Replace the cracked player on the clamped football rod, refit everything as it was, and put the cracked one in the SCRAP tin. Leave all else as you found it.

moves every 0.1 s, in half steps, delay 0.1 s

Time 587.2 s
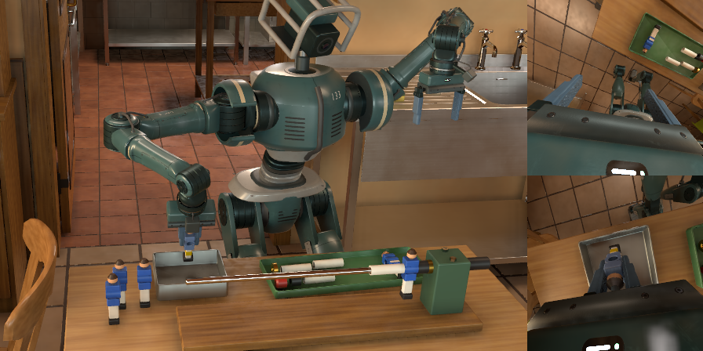C523 R464723663491587549598500519024e421665693 L617657722500600501409500459110e640609793

R499548512534500508500
R501548498510500503500
R504546485490500497500
R504540475474500495500
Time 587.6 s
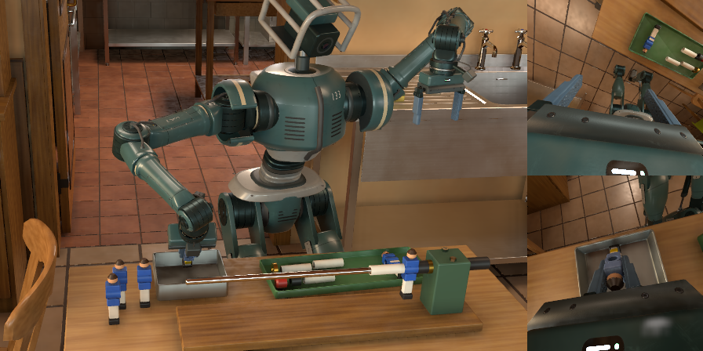C523 R464733663488580559598500520025e426668687 L617657722500600501409500459110e640609793

R505536471466500494500
R504532472462500493500
R503528477463500492500
R503528480463500492500
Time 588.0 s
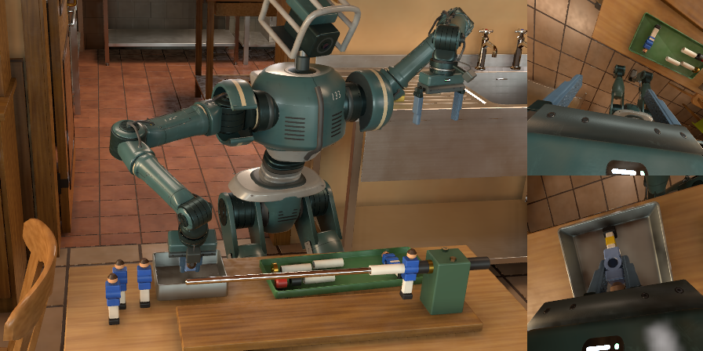C523 R465740657492592537598500520025e422668692 L617657722500600501409500459110e640609793

R503526482465500493500
R503522487469500494500
R503518490476500494517
R502510494485500496500
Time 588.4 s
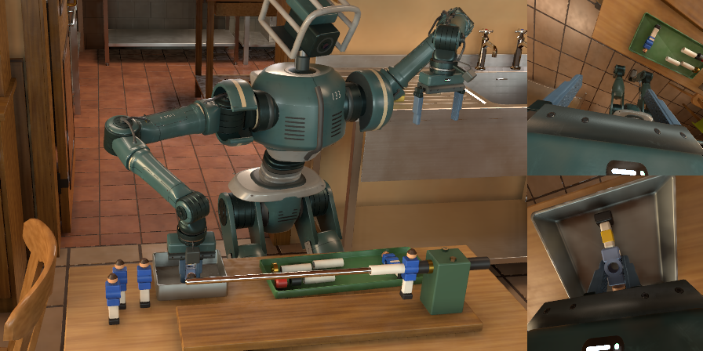C523 R466745654497599516598500520029e418668697 L617657722500600501409500459110e640609793

hold
hold
hold
hold
R500484500
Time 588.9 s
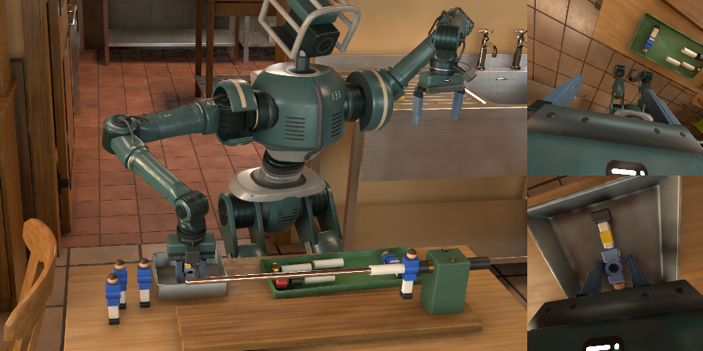C523 R466745654497599514598500520042e417668698 L617657722500600501409500459110e640609793

R502466501500498500508
R510446503500492500500
R524436508500484500500
R549448515501466498500
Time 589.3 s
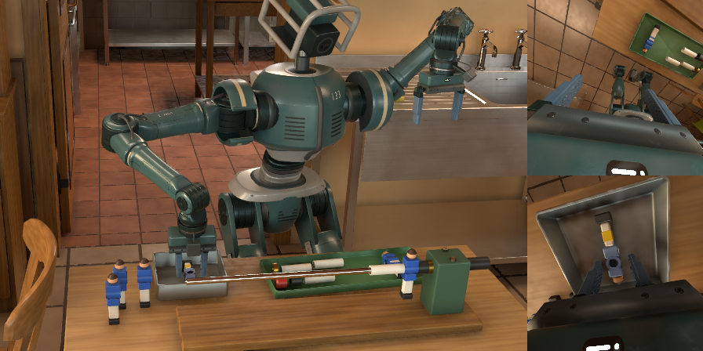C523 R467737655497599513597500524050e417666699 L617657722500600501409500459110e640609793

R571474522502448497500
R584490525501438496500
R589496526501436496500e542498446
R590498527501434496500
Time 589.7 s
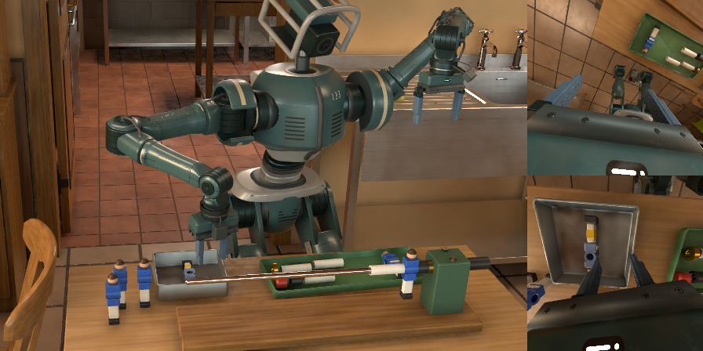C523 R483731659495599512581497559050e423666690 L617657722500600501409500459110e640609793

R590498527501434496500
R590500527501434496500
R592500525501434496500
R593498527501436496500
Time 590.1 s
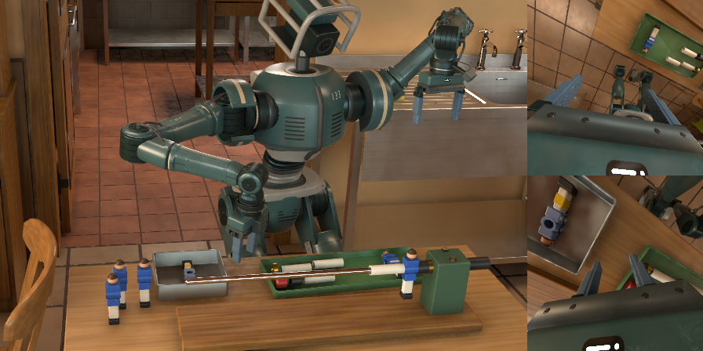C523 R502731665492599510543495590050e436667678 L617657722500600501409500459110e640609793

R590498527501436496500
R590498527502434494500e581496457
R590498527502434494500e588498462
R592498525501436496500e591504467
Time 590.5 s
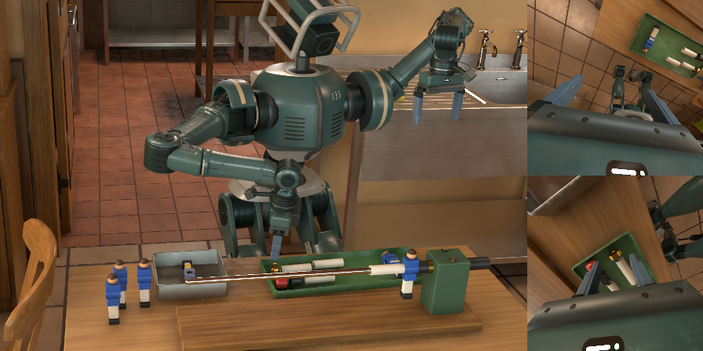C523 R522731671491599507495493600050e454667668 L617657722500600501409500459110e640609793

R592498525501436496500e592502473
R592498528501434496500
R590498527501434496500
R592496525502436494500
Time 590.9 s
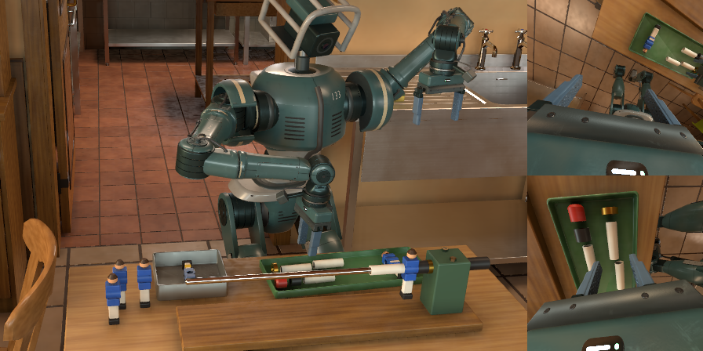C523 R541730677491600503448493585050e475668664 L617657722500600501409500459110e640609793

R592498525502436494500
R592498528501434496500
R592498528499434494500
R593498527499434494500
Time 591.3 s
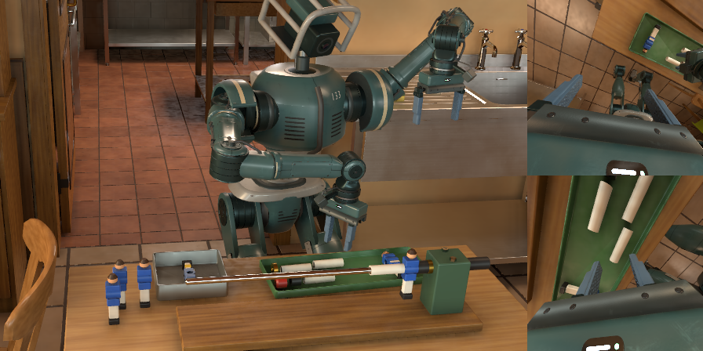C523 R561730682494600501414494551050e494669664 L617657722500600501409500459110e640609793

R592498525501434496500
R590498527501434496500
R590498527502436494500
R582500525501442496500
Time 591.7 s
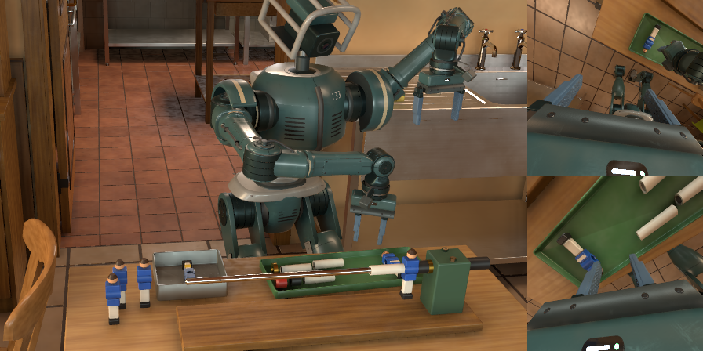C523 R581729688497600500400497504050e512669669 L617657722500600501409500459110e640609793

R568504520501452496500
R543516513501468496500
R521526506500484497500
R507524501
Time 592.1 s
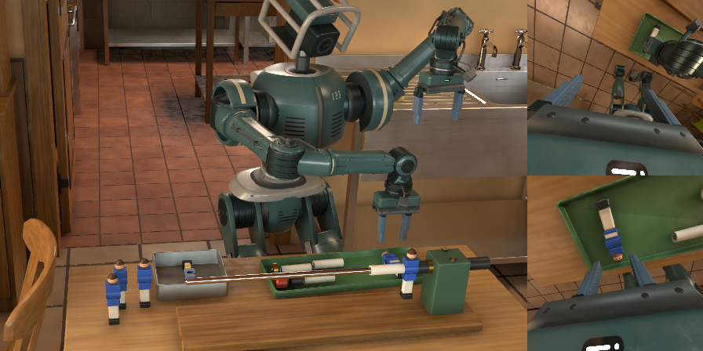C523 R594732692500600500403500474050e521671674 L617657722500600501409500459110e640609793

R503514500
hold
hold
hold
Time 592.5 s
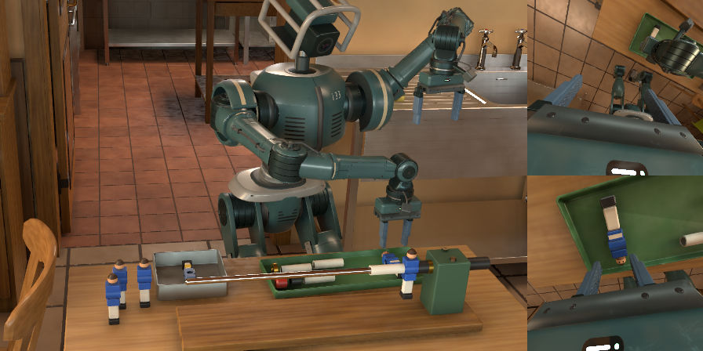C523 R594734692500600500404500473050e521672674 L617657722500600501409500459110e640609793

hold
R492514501 Le504488501
R484528501
R487544500
R492552501
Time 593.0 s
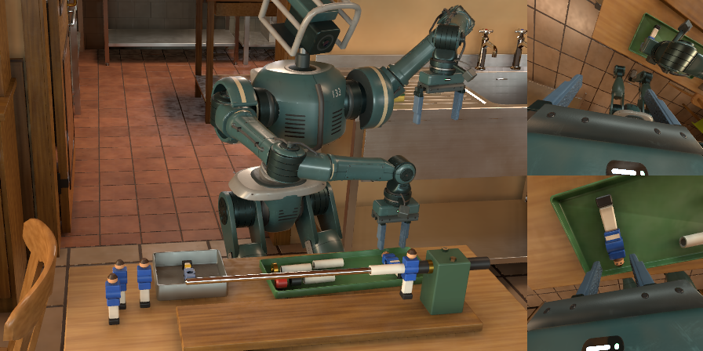C523 R592738692500600500404500473050e520673674 L617657722500600501409500459110e641607793

R497540500
R500522500
R500510500
hold
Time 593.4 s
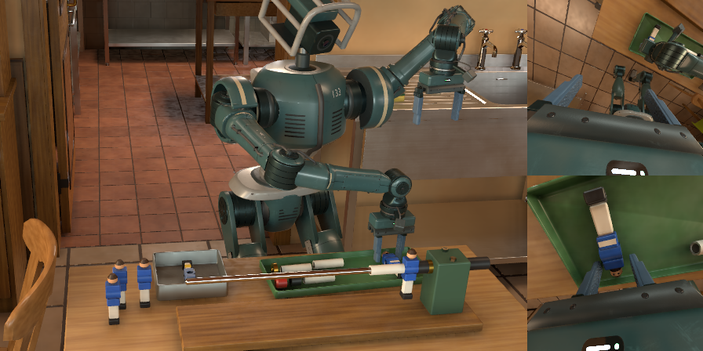C523 R592745692500600500404500473050e520677674 L617657722500600501409500459110e641607793

hold
R500498500500500500460
R500498500500500500460
R501500498500500500460
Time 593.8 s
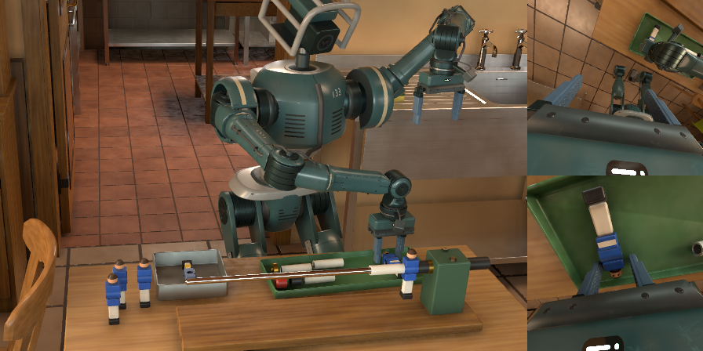C523 R591746692500600500404500473039e520677674 L617657722500600501409500459110e641607793

R501500498500500500465
hold
hold
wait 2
R500482500
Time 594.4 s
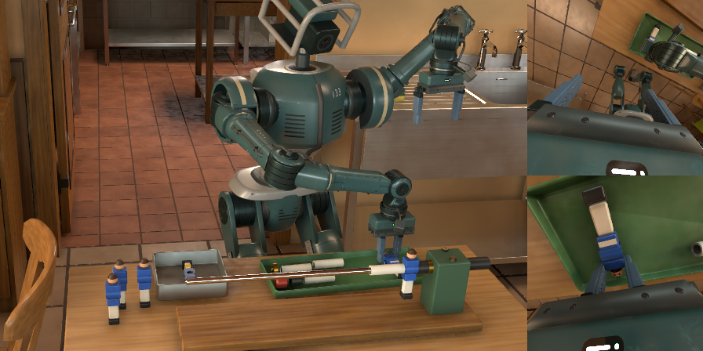C523 R592746692500600500404500473031e520676674 L617657722500600501409500459110e641607793

R497462500500502500500
R485442491500510500500
R466434482500522500500
R438448462500540500500
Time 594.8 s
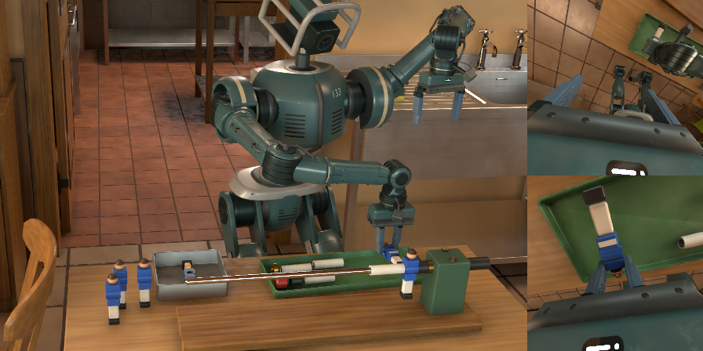C523 R588735690500600500402500481031e516671671 L617657722500600501409500459110e641607793

R414470448500556500500
R397482441502566501500
R394482438502570501500
R394484438500570500500
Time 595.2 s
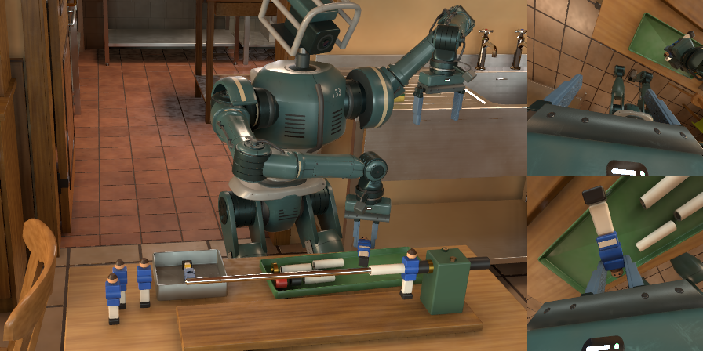C523 R568729678500600500404500527031e494668664 L617657722500600501409500459110e641607793

R394484438500570500500
R392484437500570500500
R393484435502570501500
R394484438502570501500
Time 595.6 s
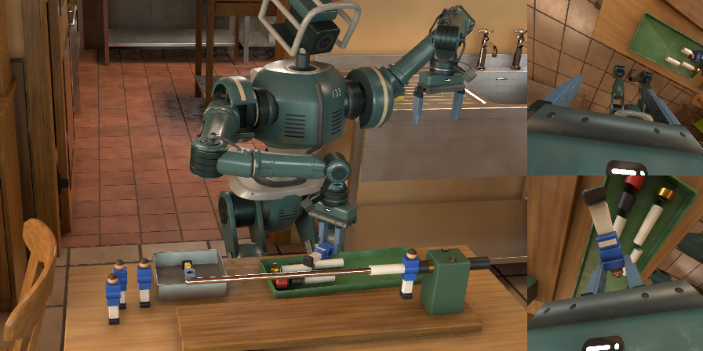C523 R545726664501600500430500572031e469666664 L617657722500600501409500459110e641607793

R394484438500568500500
R393484435499568502500
R393482435500570500500
R394482438500570500500e425486535
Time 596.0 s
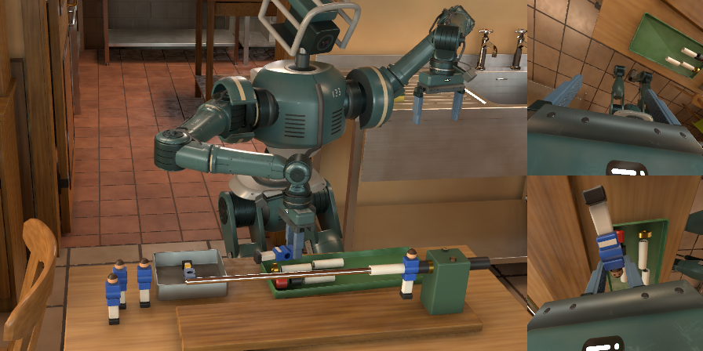C523 R522722651501600500476500597031e449665671 L617657722500600501409500459110e641607793

R394484438500570500500e433486537
R394484438502568501500
R392484437502568501500
R392484437499570502500
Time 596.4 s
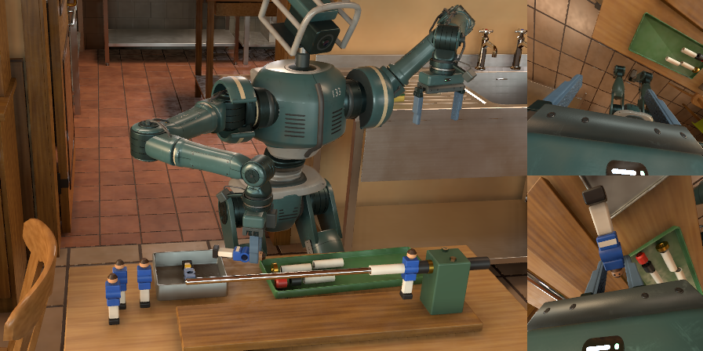C523 R499719637501600501527499596031e436663678 L617657722500600501409500459110e641607793

R394484438499570502500
R394482438500570500500
R394484438500568500500
R392484437499568502500
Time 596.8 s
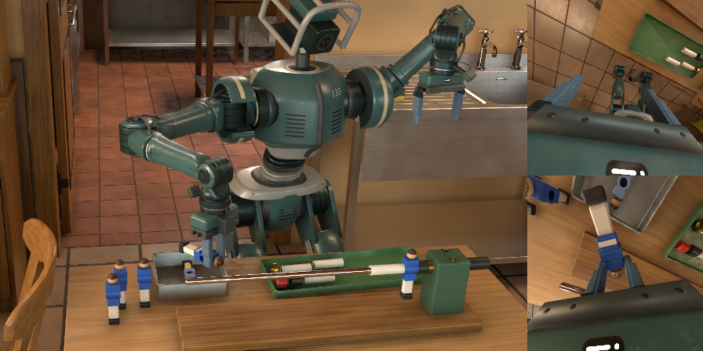C523 R476715624501600500572499570031e430662683 L617657722500600501409500459110e641607793

R396484435499568502500
R405490427500564500500
R421498419500556500500e543490465 Le499500502
R458508417499538502500
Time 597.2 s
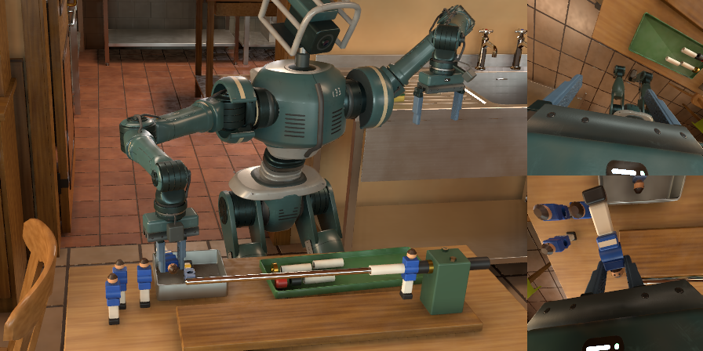C523 R455713608501600501596499529031e434662680 L617657722500600501409500459110e640607793

R491514420498520503500
R516518439
R534514466499500502500
R533506487
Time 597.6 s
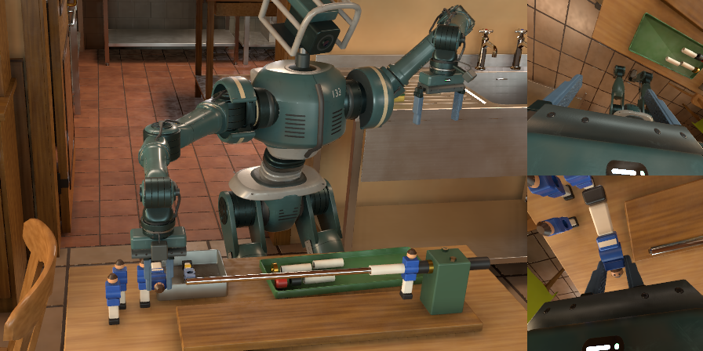C523 R456716596500600500598500519031e449662671 L617657722500600501409500459110e640607793

R520500497
R508500499
hold
hold
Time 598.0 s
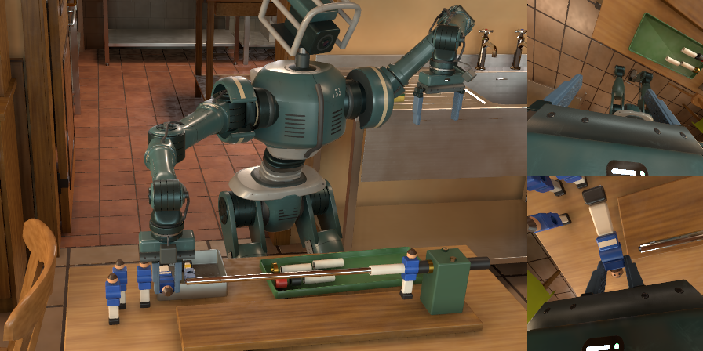C523 R459716595500600500598500520031e450662670 L617657722500600501409500459110e640607793

hold
R509500502
R516498502
R522498504
R526498505
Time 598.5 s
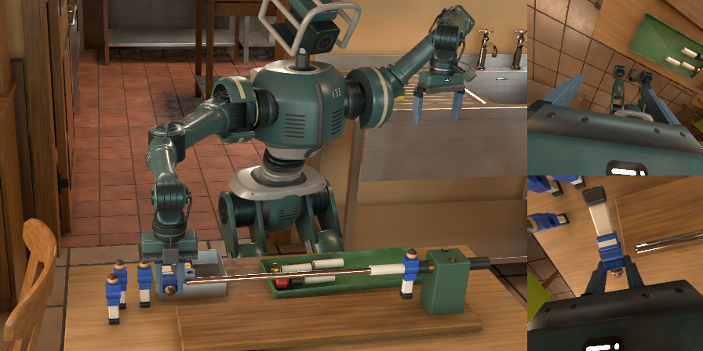C523 R461716596500600500598500520031e450662670 L617657722500600501409500459110e640607793

R525500504
R526500505
R539500508
R554498512498500499500
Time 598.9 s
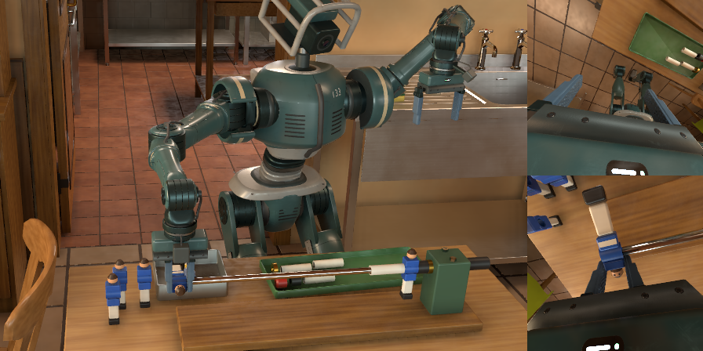C523 R466716596499600499598501519031e450662670 L617657722500600501409500459110e640607793

R556496513484498495500
R531494506463500492500
R518490503450500489500
R519488505446500488500
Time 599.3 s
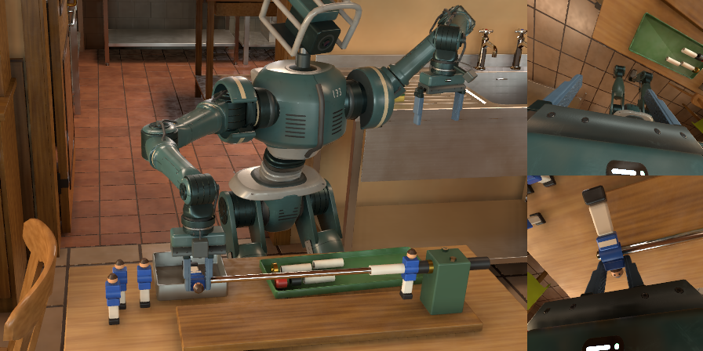C523 R475715598503598481598501520031e437663677 L617657722500600501409500459110e640607793

R521488506444500487500
R518488506441500488500
R517488508441500488500
R518488509446498488500
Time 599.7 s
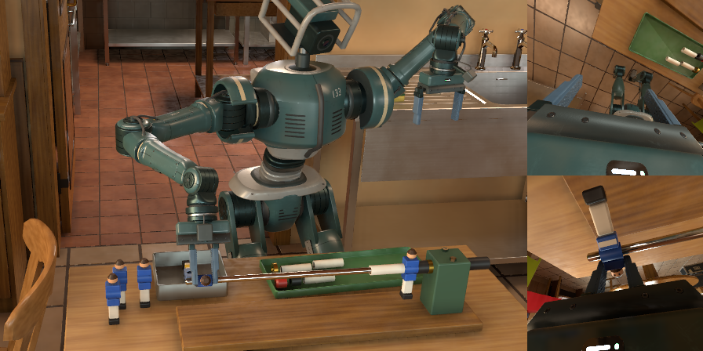C523 R479712599511580441598501519031e424665690 L617657722500600501409500459110e640607793

R517492508455498490500
R512494507466500492521
R506496505482500497500
hold
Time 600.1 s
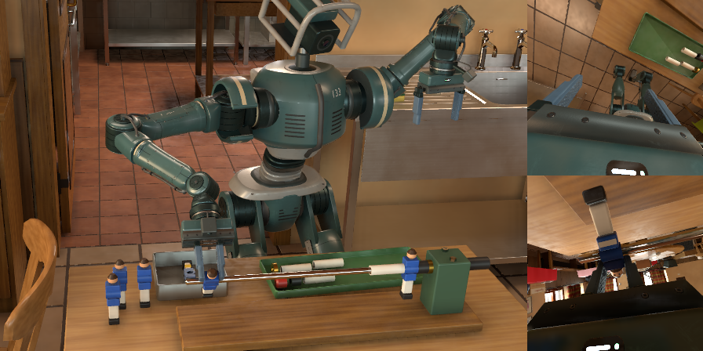C523 R482711600516558420598500520037e419666695 L617657722500600501409500459110e640607793

hold
R498500499500500500500
hold
hold
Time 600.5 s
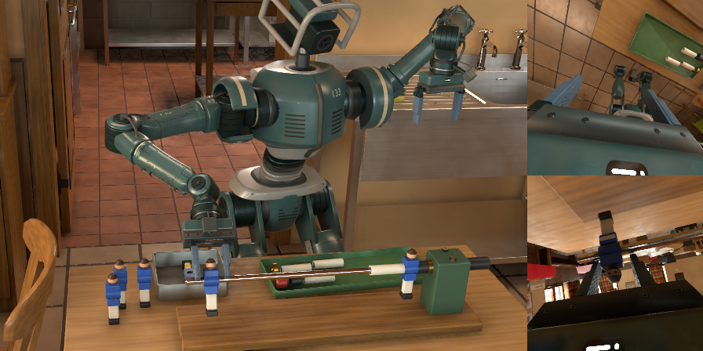C523 R482711600516557420598500520052e419666695 L617657722500600501409500459110e640607793

hold
hold
hold
R498500499
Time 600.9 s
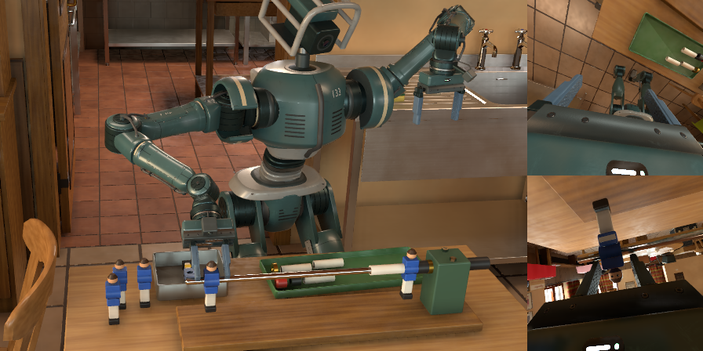C523 R482711600516557420598500520052e419666695 L617657722500600501409500459110e640607793

hold
hold
hold
R500482500
R502462501
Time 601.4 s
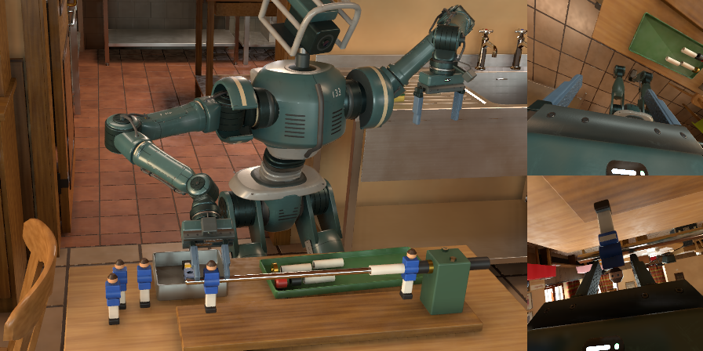C523 R482711600516558420598500520052e419666695 L617657722500600501409500459110e640607793

R507434508502496501500
R515422517504490505486
R535442537507480513500
R557480557513468520500
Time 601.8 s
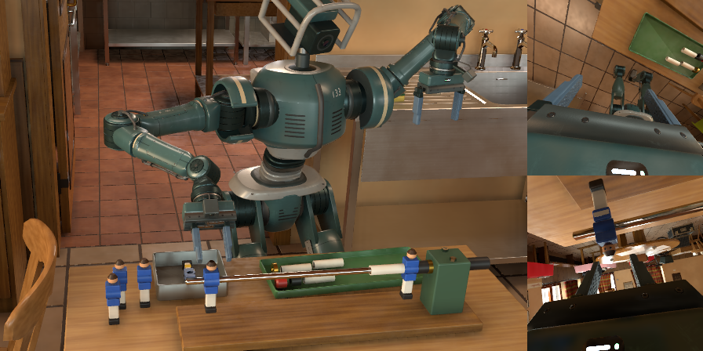C523 R485697603519559422597502525042e418664696 L617657722500600501409500459110e640607793

R575516576516458525500
R586538589518452529500e514496478
R589548594518448532500e523494470 Le500498500
R588550596520448533500e531498460
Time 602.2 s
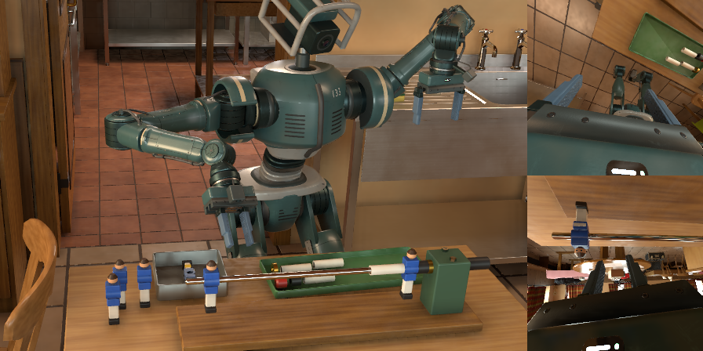C523 R501700620528573437582515555038e422663692 L617657722500600501409500459110e640607793

R587550597521448532500e541502451
R587548597520448530500e551500444
R583546595520450530500e568500439
R583546595521450532500e581500434
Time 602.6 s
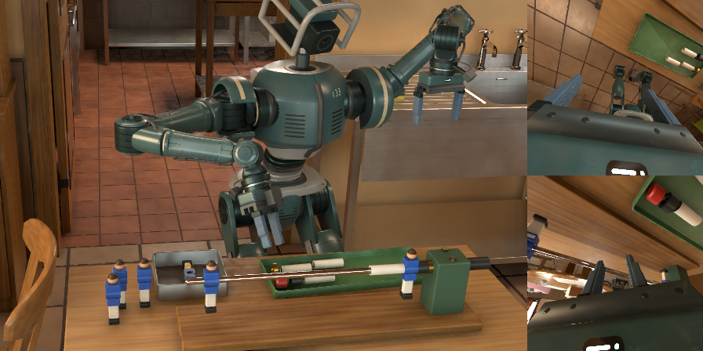C523 R519711641529587460550521584038e433663681 L617657722500600501409500459110e640607793

R583546595521448532500e593500435
R581546595520448530500e605500439
R581546595520448530500
R579544594520450530500
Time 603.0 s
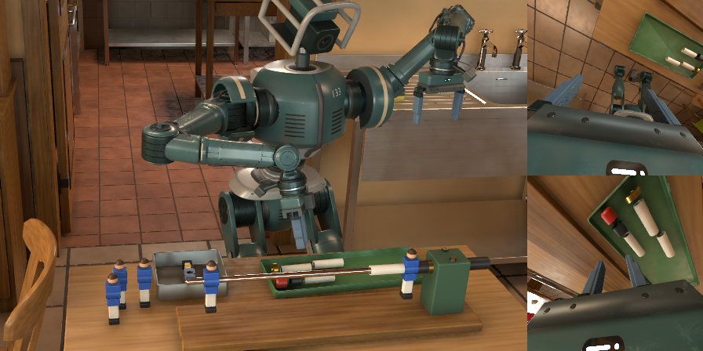C523 R537721662518597484510515598038e455663668 L617657722500600501409500459110e640607793

R571540585516454528500
R559536571514462524500
R537536547509476515500
R518538522505488506500
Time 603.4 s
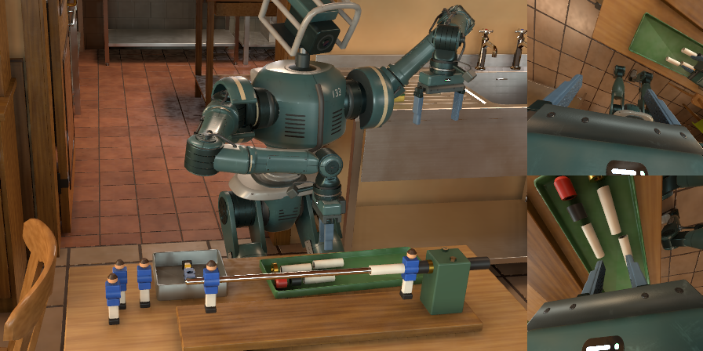C523 R551729678501600499477501597038e478667663 L617657722500600501409500459110e640607793

R505528506
R502514501
hold
R501500498500500500500
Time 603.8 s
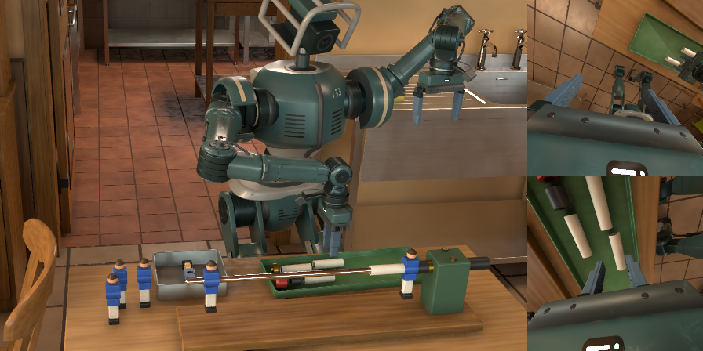C523 R552734680500600500474500596038e480669663 L617657722500600501409500459110e640607793

R500500500
hold
R500502500
R498514506
R497528510
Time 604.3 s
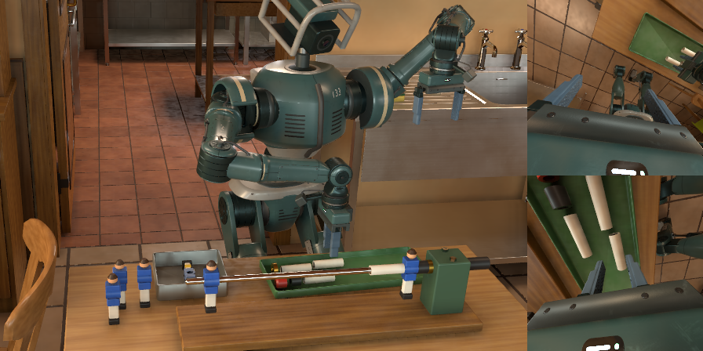C523 R552735680500600500474500596038e480669663 L617657722500600501409500459110e640607793

R495542509500498500500
R499550504
R500540500
R500524500
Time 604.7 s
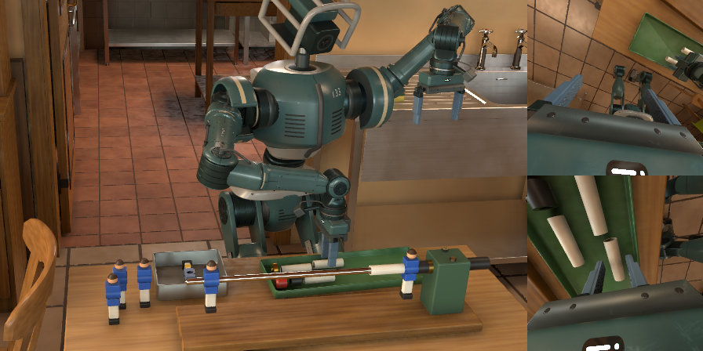C523 R552744682500600500473500596038e480674664 L617657722500600501409500459110e640607793

hold
hold
R500500500500500500462
hold
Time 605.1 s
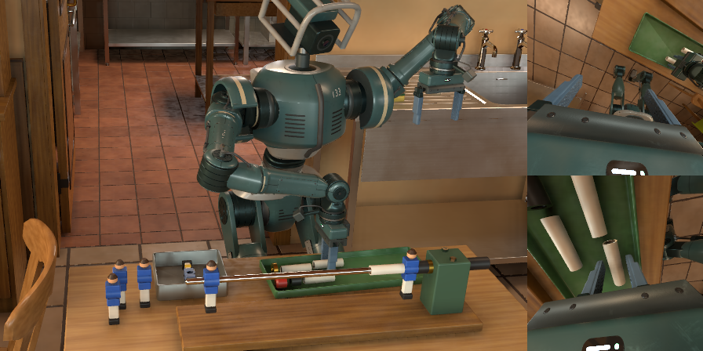C523 R552746682500600500473500596033e480675664 L617657722500600501409500459110e640607793

hold
hold
hold
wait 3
R500484500
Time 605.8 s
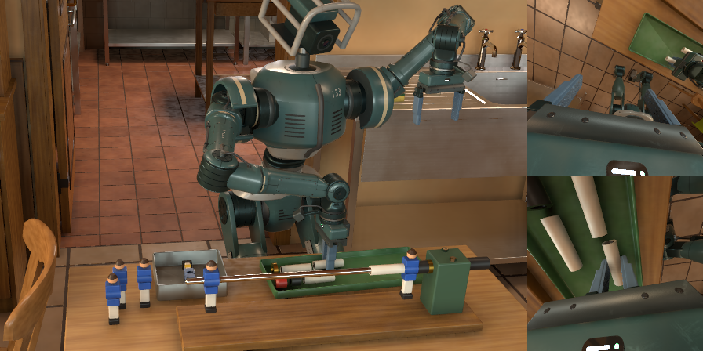C523 R552746682500600500473500596020e480675664 L617657722500600501409500459110e640607793

R498464499e495474496
R485444491
R464434477
R436446458500502500500
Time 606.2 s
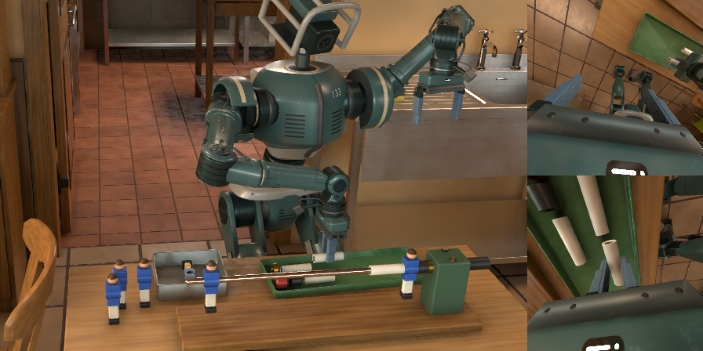C523 R549737680500600500473500596020e475668664 L617657722500600501409500459110e640607793

R411466442
R397480433500502500500
R394482431500502500500
R396484432
